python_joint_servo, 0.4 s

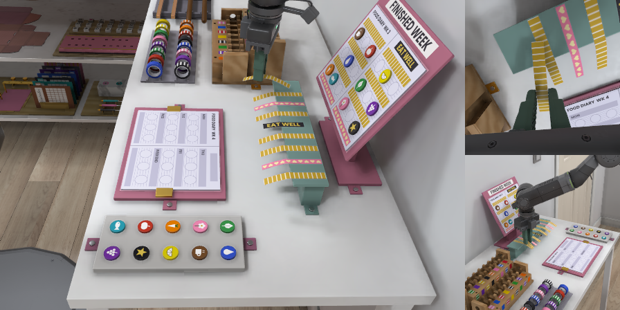R joints -17 59 55 0 66 43, 704 135 109, 0 0 -100, -43 -90 0, 15. Torso joints 479. Camera 482 -629 564, 17 73 -66, 98 -18 5
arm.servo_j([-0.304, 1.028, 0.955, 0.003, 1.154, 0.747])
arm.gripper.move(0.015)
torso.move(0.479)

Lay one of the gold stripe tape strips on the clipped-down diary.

arm.servo_j([-0.306, 0.959, 1.101, 0.001, 1.078, 1.060])
arm.gripper.move(0.010)
